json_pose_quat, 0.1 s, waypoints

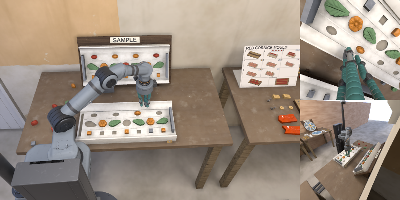R 479 -397 112, 2 -1 -100, -97 24 -2, 28. Base. Camera -503 -326 1314, 64 -7 -76, -9 -100 2
{"arm": {"position": [0.479, -0.397, 0.112], "rotation": [0.005, -0.616, 0.788, -0.009], "gripper": 0.028}, "base": [0.000, 0.000, 0.000]}

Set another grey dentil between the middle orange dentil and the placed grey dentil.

{"arm": {"position": [0.381, -0.360, 0.111], "rotation": [0.001, -0.579, 0.816, -0.003], "gripper": 0.023}, "base": [0.000, 0.001, 0.000]}
